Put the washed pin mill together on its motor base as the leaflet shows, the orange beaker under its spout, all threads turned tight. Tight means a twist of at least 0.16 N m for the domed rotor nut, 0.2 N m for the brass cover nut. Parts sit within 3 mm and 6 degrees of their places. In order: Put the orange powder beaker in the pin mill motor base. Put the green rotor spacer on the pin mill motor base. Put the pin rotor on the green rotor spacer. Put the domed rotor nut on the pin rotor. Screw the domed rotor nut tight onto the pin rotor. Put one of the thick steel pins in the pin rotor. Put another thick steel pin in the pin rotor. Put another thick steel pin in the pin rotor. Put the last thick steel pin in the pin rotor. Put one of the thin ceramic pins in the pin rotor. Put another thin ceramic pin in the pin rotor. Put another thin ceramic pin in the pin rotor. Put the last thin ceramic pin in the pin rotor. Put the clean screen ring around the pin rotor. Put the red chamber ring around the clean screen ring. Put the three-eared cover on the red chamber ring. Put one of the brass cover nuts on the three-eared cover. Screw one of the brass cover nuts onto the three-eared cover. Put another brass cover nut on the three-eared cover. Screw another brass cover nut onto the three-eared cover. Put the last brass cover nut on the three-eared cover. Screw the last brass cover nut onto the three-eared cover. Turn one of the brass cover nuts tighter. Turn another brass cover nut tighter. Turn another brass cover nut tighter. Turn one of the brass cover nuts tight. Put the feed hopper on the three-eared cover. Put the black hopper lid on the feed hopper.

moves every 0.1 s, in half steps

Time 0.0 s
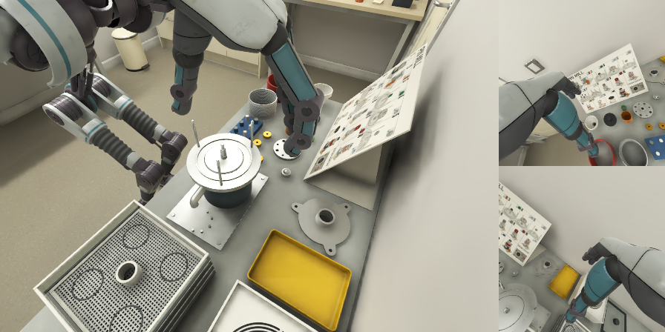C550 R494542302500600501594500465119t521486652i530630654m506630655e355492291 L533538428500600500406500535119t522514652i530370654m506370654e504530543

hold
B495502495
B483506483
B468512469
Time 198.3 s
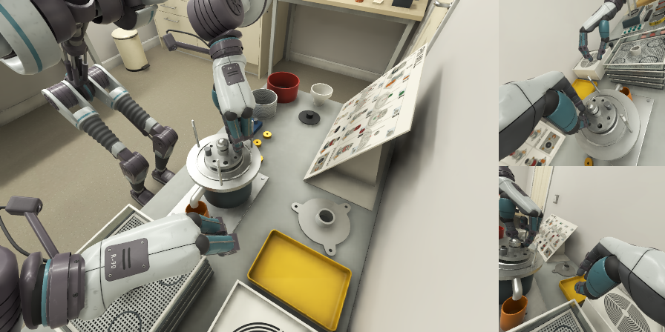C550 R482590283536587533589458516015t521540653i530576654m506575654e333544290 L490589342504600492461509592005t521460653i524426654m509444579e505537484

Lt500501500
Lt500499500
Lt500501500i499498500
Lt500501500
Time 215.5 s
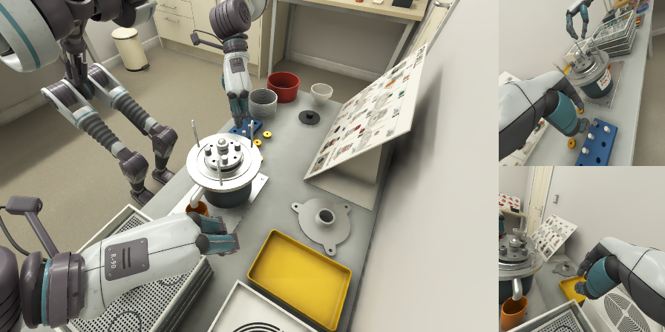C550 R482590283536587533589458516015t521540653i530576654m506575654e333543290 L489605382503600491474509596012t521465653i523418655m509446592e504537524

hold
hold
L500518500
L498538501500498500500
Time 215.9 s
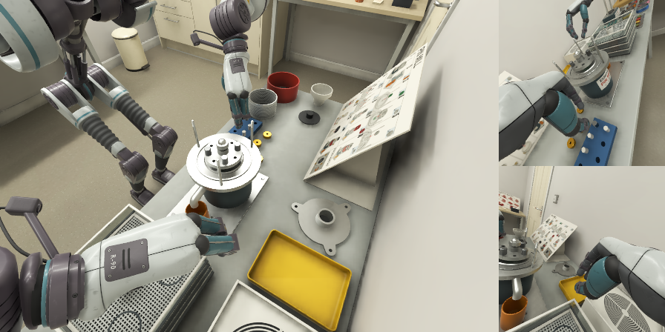C550 R481590283536587533589458516015t521540653i530576654m506575654e333543290 L489607382502600491474509596012t521465653i523418655m509446592e504538524

L498554501500496500500
L498558501e505528496
L498554501
L498542501
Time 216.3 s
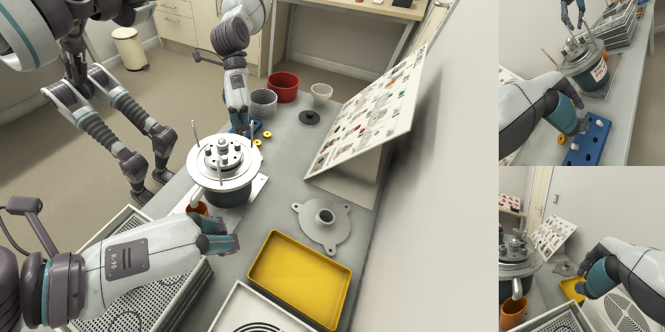C550 R482590283536587533589458516015t521540653i530576654m506575654e333543290 L489618383502600492472509596012t521465653i523418655m509446592e505544523

L500530500
L500520500i500501500
L500510500500502500500t500497500i500504500
L500504500500504500500
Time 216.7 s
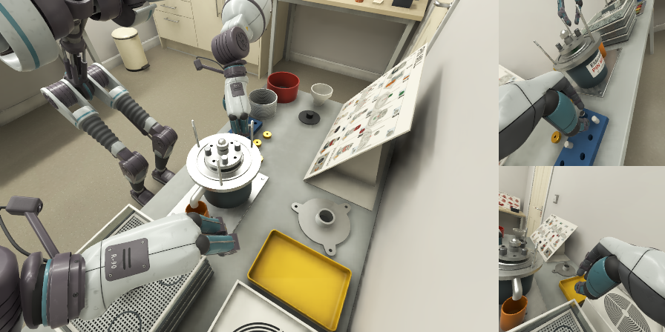C550 R482590283536587533589458516015t521540653i530576654m506575654e333543290 L489623383502600491473509596011t521464653i523420655m509446592e505547523

Lt500497500i500505500
Lt500497500i500505500
Li501505500
Lt500497501i501505500
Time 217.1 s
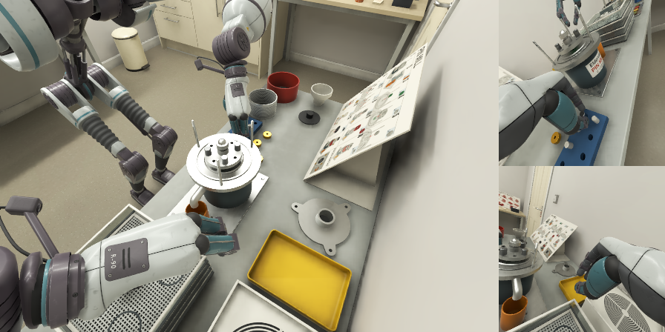C550 R481590283536587533589458516015t521540653i530576654m506575654e333543290 L489623383502600491474509596004t521460653i524426655m509446593e505547523

Lt500497500i501505500
Lt500499500i499500500
Lt500497499i500505498
Lt501492498i502510497m500500496
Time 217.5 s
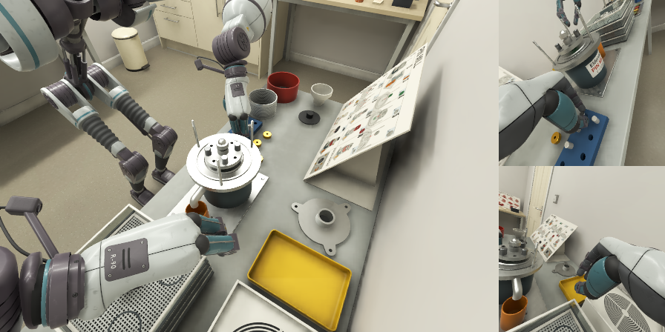C550 R481590283536587533589458516015t521540653i530576654m506575654e333543290 L489623383502600491474509596002t521459653i524427655m509446593e505547523

Lt501488496i502513495
Lt501488496m500500496
Lt501487496i502513496m500500496
Lm500500496
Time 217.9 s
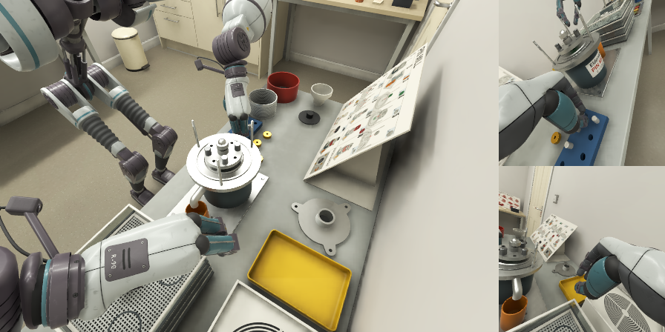C550 R481590283536587533589458516015t521540653i530576654m506575654e333543290 L489623383502600491474509596001t521458653i524429654m509445588e505547523

Li502514496m500500496
L500498500t502487496m500500496
L500486500
L500472500500498500500m500500496
